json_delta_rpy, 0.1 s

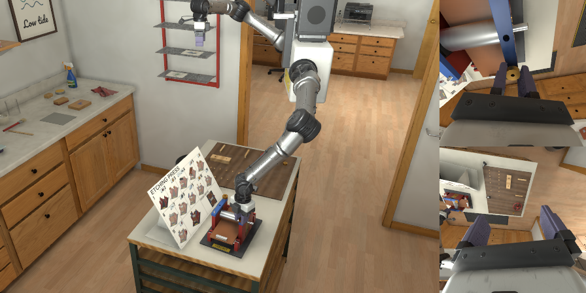R 544 -87 699, 0 0 -100, 0 -100 0, 94. L 307 648 155, 0 0 -100, -74 67 0, 23. Base. Camera 345 1841 1195, 4 -86 -50, -100 -5 1

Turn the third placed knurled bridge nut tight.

{"left": {"grip": 0.00}}
